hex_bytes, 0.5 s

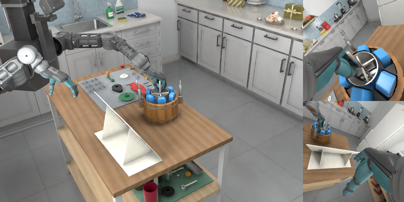R -431 641 1183, 0 100 0, 100 0 -5, 96, tips 15 -12 123, 21 106 124, 4 106 125, -13 107 122. L -1 879 1600, 0 100 1, -99 0 -10, 0, tips 17 -39 125, 26 -54 126, 8 -54 125, -11 -43 56. Base. Camera 1035, -3 51 86, 100 6 0

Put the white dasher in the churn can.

8008008008008008000008008008008008008008008008008008008008008028AA7FF7DC7FEFFF800800800800800800800800800800800800800800800
